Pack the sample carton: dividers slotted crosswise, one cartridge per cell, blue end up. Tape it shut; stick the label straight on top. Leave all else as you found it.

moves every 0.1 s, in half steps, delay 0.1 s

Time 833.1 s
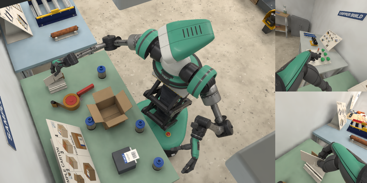C559 R377857494470589466426500567000t515539624i523553625m506552625r490542556l478542551e466842553 L562815342424556468460499592096t515512623i521394624m504394625r487393622l472396602e641852402

R486500517500462500500
R486500517498460500500
R486500515498460500500e509484531
R486500515500462500500
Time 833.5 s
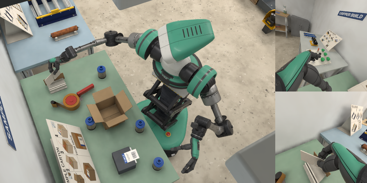C559 R375857497482589458409500541000t515539624i523553625m506552625r490542556l478542551e468839562 L562815342424556468460499592096t515512623i521394624m504394625r487393622l472396602e641852402

R486500515500462500500
R486500515498460500500
R486502515498460500500
R484502514500462500500
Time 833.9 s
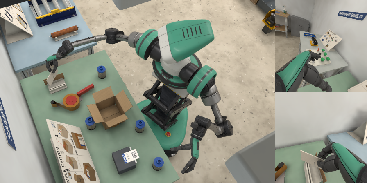C559 R373857500492589455402500518000t515539624i523553625m506552625r490542556l478542551e469838564 L562815342424556468460499592096t515512623i521394624m504394625r487393622l472396602e641852402

R484500514500462502500
R484500514500460502500
R486500515500460500500
R486500515500462500500
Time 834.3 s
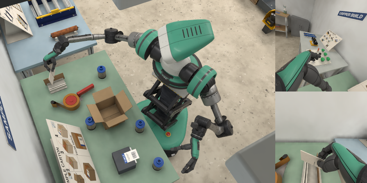C559 R370857503504589455400500491000t515539624i523553625m506552625r490542556l478542551e467836562 L562815342424556468460499592096t515512623i521394624m504394625r487393622l472396602e641852402

R484500514500462500500
R484500514500462500500
R487500513500462502500
R493500505500476502500
